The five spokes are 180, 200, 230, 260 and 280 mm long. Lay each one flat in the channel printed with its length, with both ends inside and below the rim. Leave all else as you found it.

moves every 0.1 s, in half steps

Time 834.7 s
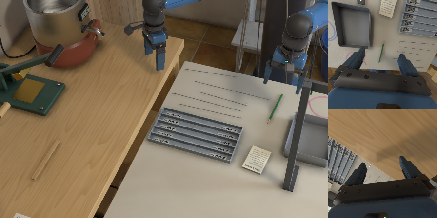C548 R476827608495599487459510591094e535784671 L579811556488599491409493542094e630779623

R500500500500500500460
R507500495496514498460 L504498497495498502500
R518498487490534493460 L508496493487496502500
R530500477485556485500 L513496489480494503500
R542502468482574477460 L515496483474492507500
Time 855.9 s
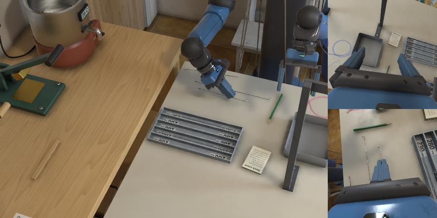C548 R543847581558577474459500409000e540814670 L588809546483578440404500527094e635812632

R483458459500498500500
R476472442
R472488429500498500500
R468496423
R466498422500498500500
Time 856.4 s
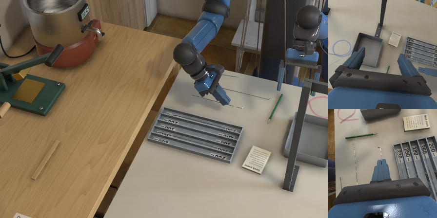C548 R537840565559577475460500408000e533809652 L588808546483578440404500527094e635812632

R466500422500498500500
R466504422500498500500
R468508423499498502500
R473512434
R479514449
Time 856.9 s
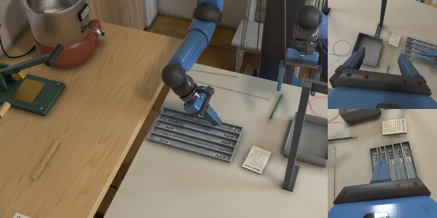C548 R528842544559577477463501407000e524797632 L588809546483578440404500527094e635812632

R485512468499500502500
R491508482
hold
R500504500500500500500
hold
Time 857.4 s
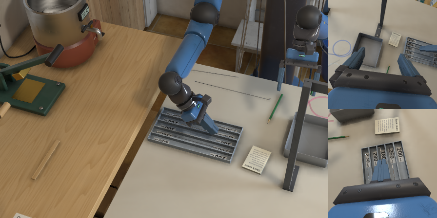C548 R526844539559577477463500407000e522793626 L588808546483578440404500527094e635812632

hold
hold
hold
R500514500
R500528500
R500534500
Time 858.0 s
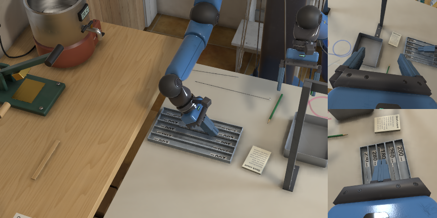C548 R526848539559577477463500407000e522793626 L588808546483578440404500527094e635812632

R498530499
R500520500
R500510500500500500510
R500504500500498500507
hold
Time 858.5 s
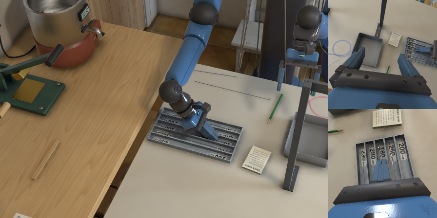C548 R526853539560577477464500407000e521791624 L588808546483578440404500527094e635812632

hold
hold
hold
R499480502
R501458503
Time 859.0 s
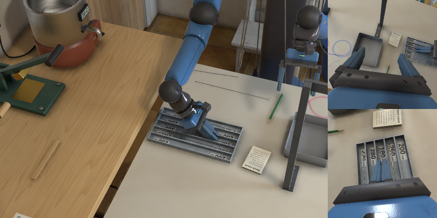C548 R526851539560577477464500407005e521792625 L588809546483578440404500527094e635812632

R510444512
R519438524500500500517
R532450539
R544466554500500500500
R552484565
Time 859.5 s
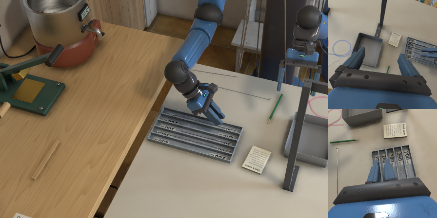C548 R532838547559578477463500407022e527800635 L588809546483578440404500527094e635812632

R556494570
R559500573
R559502573
R561502574
R559504573
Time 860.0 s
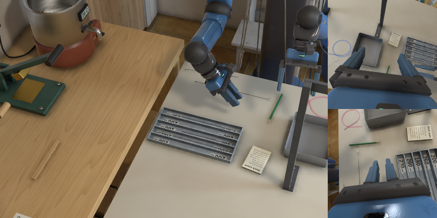C548 R548837567559578476463500407022e537811655 L588809546483578440404500527094e635812632

R559508573500500500500
R555514572
R547516561501500498500
R539516547
R525512531
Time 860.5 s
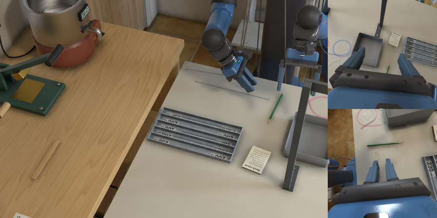C548 R562841584559578476463500407022e543814674 L588808546483578440404500527094e635812632

R514508516
R505506507
R501504503
hold
hold
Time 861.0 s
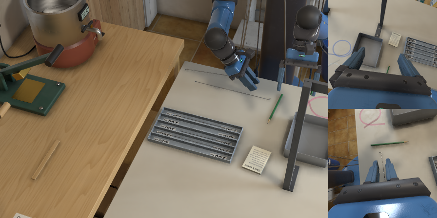C548 R564842587559577476463500407022e544815677 L588808546483578440404500527094e635812632

R500500500
hold
R500504500
R503524504
R506542505
R507544504
R502538501
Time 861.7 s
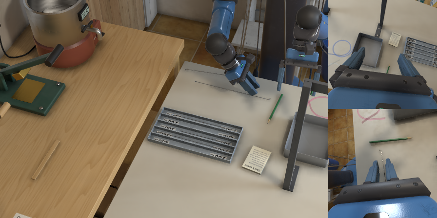C548 R565850587559577477463500407022e544815679 L588809546483578440404500527094e635812632

R500528500
R500516500
hold
R499504502499502502478
hold
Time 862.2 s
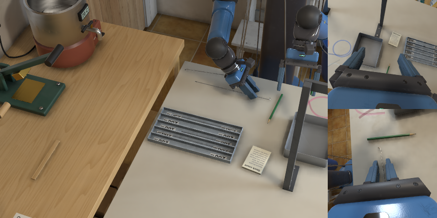C548 R565853587559577476462499407022e544815680 L588808546483578439404500527094e635812632

R499504502502500501500
hold
hold
hold
L501500498
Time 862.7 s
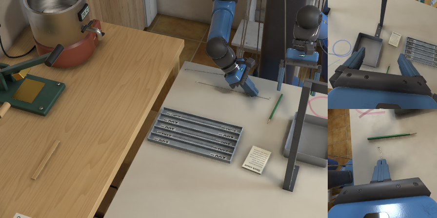C548 R565853588559578476462500407000e544815680 L588808546483578439404500527094e635812632

hold
hold
hold
R501482498
R499462497
R493448487
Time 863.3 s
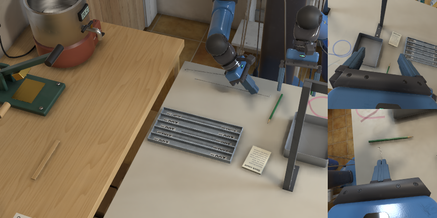C548 R565848587558578476462500407000e544815679 L588809546483578440404500527094e635812632

R483446476
R469456459
R455472443
R447486429
R443496423
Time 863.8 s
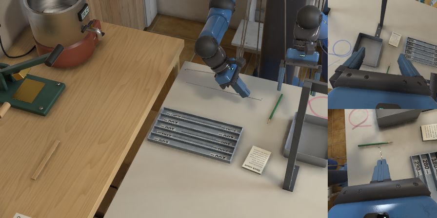C548 R554840572559578477463500407000e540813664 L588808546483578440404500527094e635812632

R442500420
R442502420
R441504422
R442508425
R450514436499500502500
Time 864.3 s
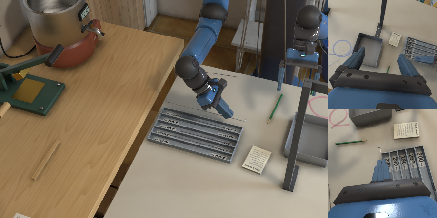C548 R537841551559577477463500407000e531804641 L588808546483578439404500527094e635812632

R461516448
R475512466
R487508482
R495506493
hold
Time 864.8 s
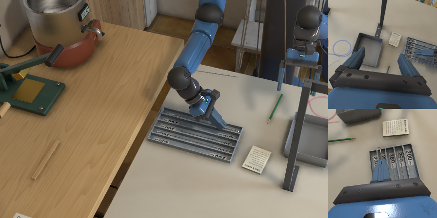C548 R532844544558578477463500407000e526799633 L588809546483578440404500527094e635812632

hold
R499518502503500504500
R498532504503500508500
R499530502503500508500
R503522499502500505500
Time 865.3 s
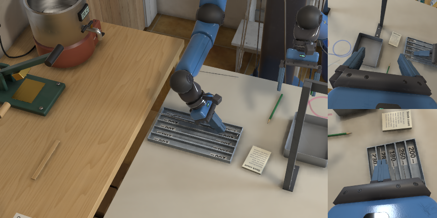C548 R532850544555581478463500407000e527799633 L588809546483578440404500527094e635812632

R504514497
R505510498499500497500
R503508499498500495500
R500506500497502494500
R499504502497502494500
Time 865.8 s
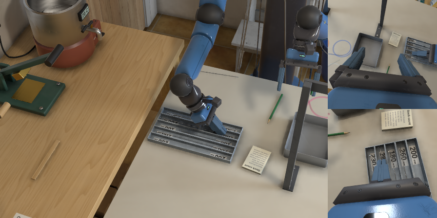C548 R533853544557578476462500407000e527799632 L588809546483578440404500527094e635812632

R499504502498500495510
R500502500501498498507
R500500500500500500500
R502500501500500500500
R502500501500500500497
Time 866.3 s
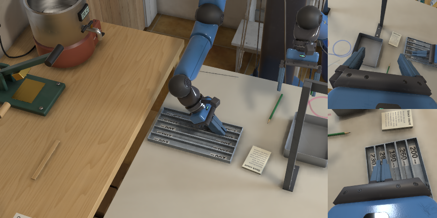C548 R533853544559578477463500407001e526798632 L588809546483578440404500527094e635812632

hold
R502500501500500500506
R500500500
hold
hold
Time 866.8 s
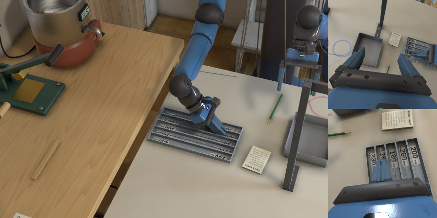C548 R533853544559577477463500407003e526798632 L588809546483578440404500527094e635812632

hold
hold
hold
R500498500
R500490500e501492503 L500502500e503492506
R500480500e501480503 Le510482512
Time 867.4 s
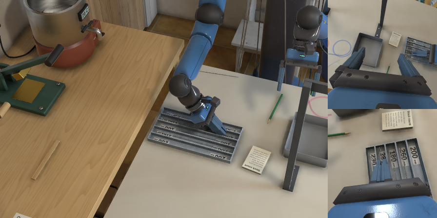C548 R533852544559578477463500407004e526798632 L588809546483578440404500527094e636812633

R500472500e502472501 Le511476514
R501472503e502472501 Le511474514
R502476501e502476501 L499498502e510478512
R500486500e500484500 L500498500e505486507
hold
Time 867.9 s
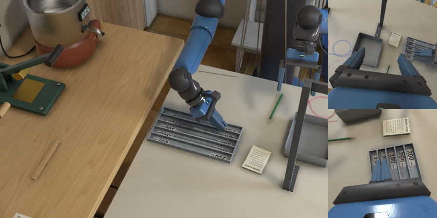C548 R533846544559578477463500407004e526791632 L588809546483578440404500527094e638806636

hold
R500498500
hold
hold
R503498520500500500518
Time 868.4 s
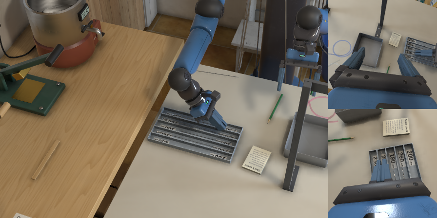C548 R533846544559578477463500407004e526791632 L588809546483578440404500527094e638806636

R506496544
R509496565501498503500
R511494582501496503500
R514494595501494503500
R515496600
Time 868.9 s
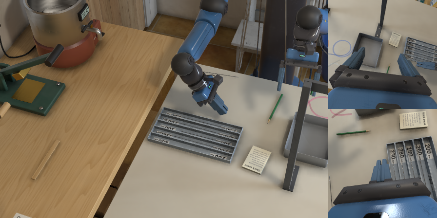C548 R536844563557579478465500406004e532801650 L588809546483578440404500527094e638806636

R514496602502494501500
R515494605502494501500
R516494603502494501500
R516496603502494501500
R514496602501494503500
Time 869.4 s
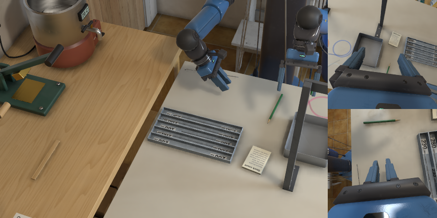C548 R540843592557580482469500405022e541807674 L588809546483578440404500527094e638806636

R514494602501494503500
R513496588
R510498568500496500500
R506498544
R504498522502498501500
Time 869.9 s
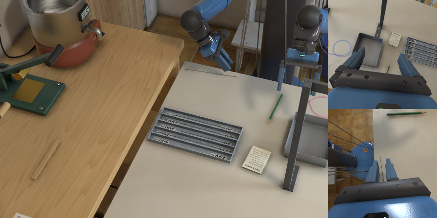C548 R543842613556581483473499404022e550807691 L588808546483578439404500527094e638806636

R502502510
R501504503
hold
hold
hold
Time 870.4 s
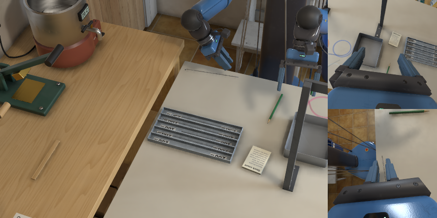C548 R543842614556581484473500404022e551806691 L588808546483578440404500527094e638806636

R499524502
R500546504
R500548504501500498500
R499538502
R500526500
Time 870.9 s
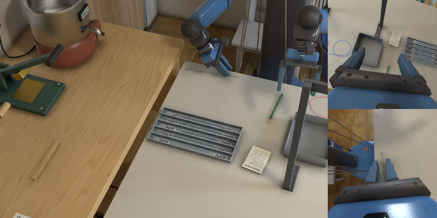C548 R543853615557581485473500404022e552806692 L588808546483578440404500527094e638806636

R500516500
hold
hold
R500502500500500500478
hold
hold
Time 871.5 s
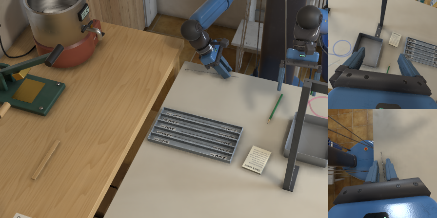C548 R543854615557581484473500404021e552806692 L588808546483578440404500527094e638806636

hold
hold
R502502501
hold
hold
R502482501
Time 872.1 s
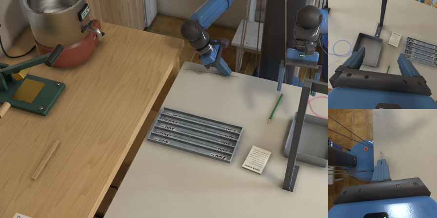C548 R543853615557581484473500404000e552806692 L588809546483578440404500527094e638806636

R501464498
R498458486
R494464468
R488466444500502500500
R483466424500504500500
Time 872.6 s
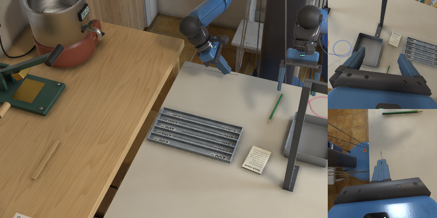C548 R541843606556581484472500404000e548807686 L588808546483578439404500527094e638806636

R480466408
R480468399500504500500
R479470397
R479472397500504500500
R479474397
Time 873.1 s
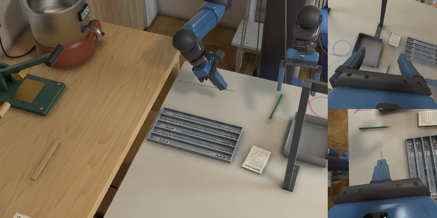C548 R536835577556581483470501405000e536805662 L588808546483578439404500527094e638806636

R478476399497504501500
R478478399497506501500
R478480396
R478480396500504500500
R478480399500504500500
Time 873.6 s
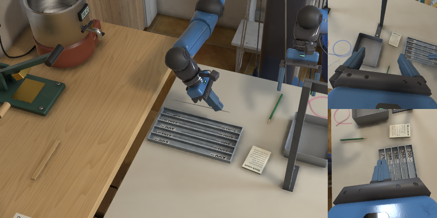C548 R529829549556581481466501406000e527794636 L588808546483578439404500527094e638806636

R478482399499504502500
R477482400499504502500
R482484414499504502500
R484488431497504501500
R489494456
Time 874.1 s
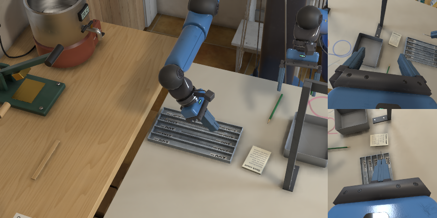C548 R525825525555581479464501407000e520773614 L588809546483578440404500527094e638806636

R493496478499502502500
R497498492
hold
hold
R499502502
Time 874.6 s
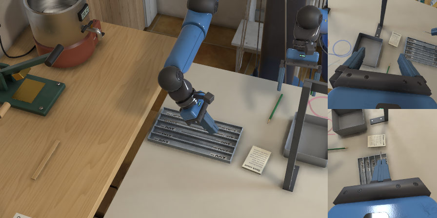C548 R524825524554581478463500407000e519769611 L588808546483578440404500527094e638806636

R499506502 L500498500
R500512500e500512500 Le496510495
R500518500e500522500 Le492518489
R500524500e500528500 Le489524486
R500530500e500532500 Le489526483
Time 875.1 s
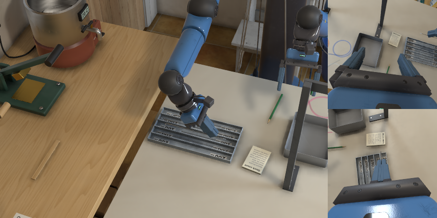C548 R524830524554581478463500407000e519773611 L588808546483578440404500527094e637809634

R500534500e500536500 Le485530481
R500536500e500540500 Le484532478
R500536500e500540500 Le482532477
R500536500e500538500 Le482530477
R500534500e500534500 Le486526479
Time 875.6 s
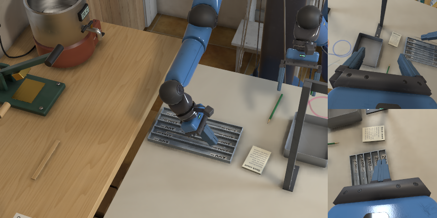C548 R524840524554581478463500407000e519784611 L588808546483578439404500527094e632818628

R500528500e500530500 Le487522482
R499520502e500524500 L500500500e491516486
R499514502e500516500 Le493510492
R500508500e500506500
hold
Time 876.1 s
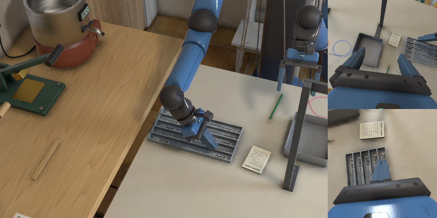C548 R524845524554581478463500407000e519789611 L588808546483578439404500527094e630822625

hold
R502516501
R502530501
R500534500
R500530500
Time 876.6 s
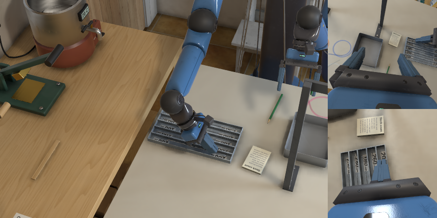C548 R524851524555581479463500407000e519788610 L588808546483578440404500527094e630822625

R500520500
R500510500500500500510
R500504500500500500507
hold
R501500503
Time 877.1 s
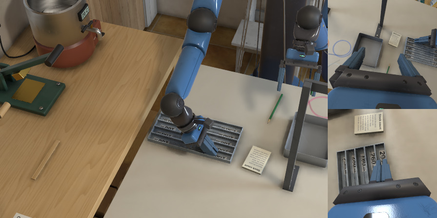C548 R524853523555581478463500407005e518786609 L588808546483578440404500527094e630822625

R501500503500500500497
R501500503500500500503
R500500500
hold
hold
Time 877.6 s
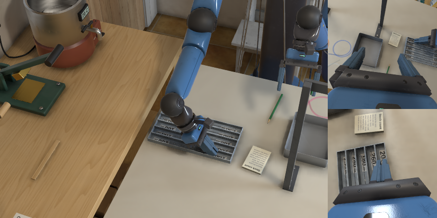C548 R524853523555581478463500407005e518786609 L588808546483578440404500527094e630822625

hold
R501500503500500500497
hold
hold
R501478503
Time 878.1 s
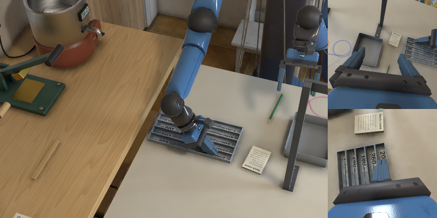C548 R524853524555581478463500407001e519786609 L588808546483578440404500527094e630822625

R499456502500500500506
R487444511500502500500
R471440525498506499540
R455442542499510497540
R445446555498514495540
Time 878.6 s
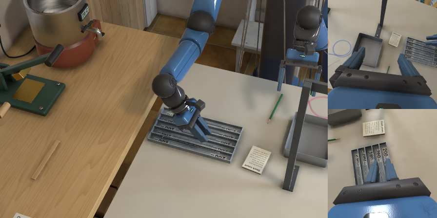C548 R517837530554580474457499409029e518796617 L588808546483578440404500527094e630822625

R436452562498516495540 L499500502
R433458564498516495540
R429460567498516495540
R426462568498516495540
R430466565498516495533
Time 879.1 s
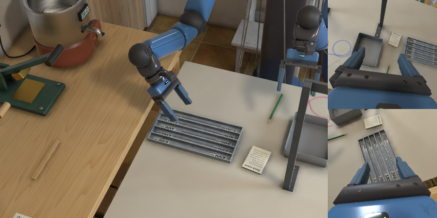C548 R498826549552577464444499417082e511805631 L588809546483578440404500527094e630822625

R438470558499514497500
R455478542499510497500
R474488525499506497500
R488496510
hold
